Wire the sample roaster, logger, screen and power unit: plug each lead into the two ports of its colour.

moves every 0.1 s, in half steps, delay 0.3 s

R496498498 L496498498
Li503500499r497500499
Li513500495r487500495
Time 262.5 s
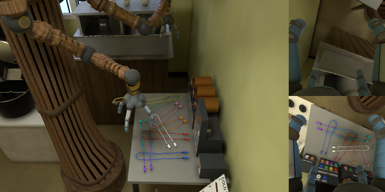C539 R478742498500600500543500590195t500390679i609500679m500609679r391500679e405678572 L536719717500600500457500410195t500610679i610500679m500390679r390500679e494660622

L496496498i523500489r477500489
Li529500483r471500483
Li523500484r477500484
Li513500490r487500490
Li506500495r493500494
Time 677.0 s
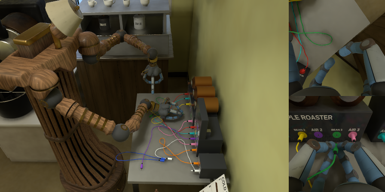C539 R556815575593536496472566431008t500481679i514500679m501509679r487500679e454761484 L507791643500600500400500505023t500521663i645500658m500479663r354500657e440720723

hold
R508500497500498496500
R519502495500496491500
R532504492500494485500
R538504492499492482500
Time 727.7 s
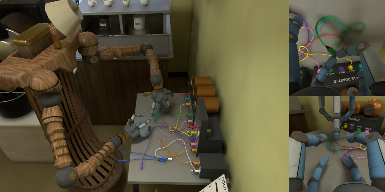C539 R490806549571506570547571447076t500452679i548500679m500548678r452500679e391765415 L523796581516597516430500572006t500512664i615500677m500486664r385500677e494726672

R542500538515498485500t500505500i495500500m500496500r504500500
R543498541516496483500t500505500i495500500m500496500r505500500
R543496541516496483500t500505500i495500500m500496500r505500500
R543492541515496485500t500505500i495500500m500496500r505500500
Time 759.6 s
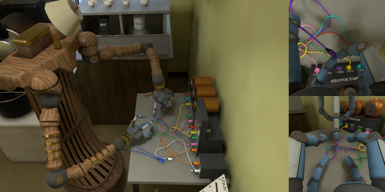C539 R494806547567506574549571449075t500452679i548500679m500547679r452500679e367789429 L525797581515598516426500567005t500511661i621500676m500487662r384500677e494723672

R536486542504500495500t500504500i494500500m500495500r504500500
R537484544507500494500t500504500i494500500m500495500r504500500
R537484544507500494500t500504500i494500500m500495500r504500500
R538484543504500495500t500504500i494500500m500495500r504500500
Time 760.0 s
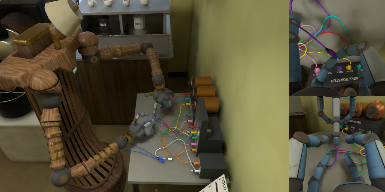C539 R499804552567503574551571451065t500457679i542500679m500542679r457500679e372791433 L525797581515598516426500567005t500511661i621500676m500487662r384500677e494723672

R538486543502500496500t500504500i494500500m500495500r504500500
R538486543503502497500t500504500i494500500m500495500r504500500 L498498499
R536486542t500504500i494500500m500495500r504500500
R534488538t500504500i494500499m500495500r504500500
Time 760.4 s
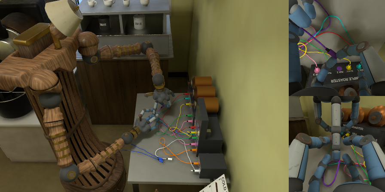C539 R508801562567497575554571454054t500463679i535500679m500536679r461500679e381798443 L525797581515598516426500567005t500511661i621500676m500487662r384500677e494723672

R526488531t500504500i494500499m500495500r504500500
R519492521t500504500i494500500m500495500r505500500
R512494514t500504500m500494500r505500500
R509494510t500504500i495500500m500494500r505500500
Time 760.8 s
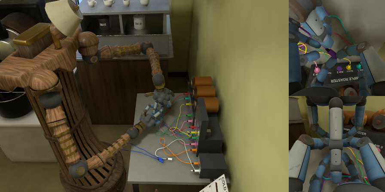C539 R517798571567496574554571455043t500468679i528500679m500530679r466500679e392798449 L525797581515598516426500567005t500511661i621500676m500487662r384500677e494723672

R505494509t500504500i494500500m500494500r505500500
Rt500504500i494500499m500494499r505500500
R499498502t500504501i494500500m500494500r505500500
Rt500504500i494500500m500494500r505500500
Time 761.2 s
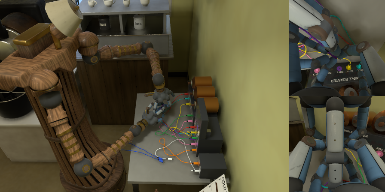C539 R520797575567496574554571455032t500473679i522500679m500524679r471500679e398796450 L525797581515598516426500567005t500511661i621500676m500487662r384500677e494723672

Rt500505500i499500500m500495500r505500500
Rt500506499i501500499m500494499r505500500
Rt500506500m500494500r505500500
Rt500506500m500495500r506500500
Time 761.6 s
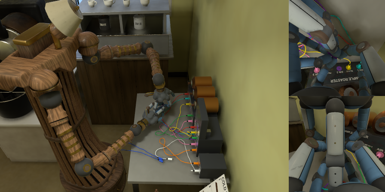C539 R521797576567495574554571455021t500477679i517500680m500518679r477500679e399796450 L525797581515598516426500567005t500511661i621500676m500487662r384500677e494723672

Rt500501500m500499500r506500500
Rt500499499r506500499
Rt500499499r506500499
Rr506500500
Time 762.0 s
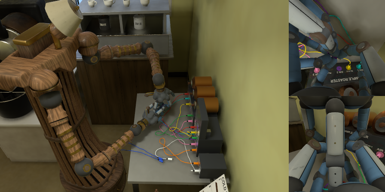C539 R521797576567495574554571455011t500482680i518500679m500513680r482500679e399796451 L525797581515598516426500567005t500511661i621500676m500487662r384500677e494723672

Rt500505498i495500498m500492496r506500497
Rt500511495i486500493m500484491r514500491
Rt500516492i479500487m500477485r521500485
Rt500515492i479500487m500477485r521500485 Lt500486489m500522482
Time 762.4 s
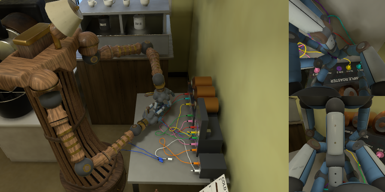C539 R521797576567495574554571455012t500481679i518500679m500513680r487500680e399796451 L525797581515598516426500567005t500511661i621500676m500487662r384500677e494723672

Lt500499499m500503499
Ri480499488 Lt500501500m500499500
Rt500514492r520499487 Lt500502499
Lt500502499m500498499
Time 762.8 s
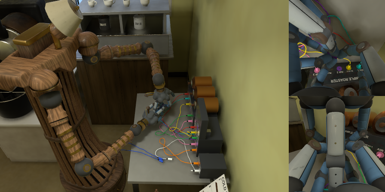C539 R521797576567495574554571455007t500484678i516501678m500511679r489501678e399796451 L525797581515598516426500567005t500511662i621500676m500487662r384500677e494723672

Lt500502499m500498499
Lt500507500i509500494m500493500r489500494
Lt500508501i514500491r480500489
Lt500508501i519500487m500496501r480500488
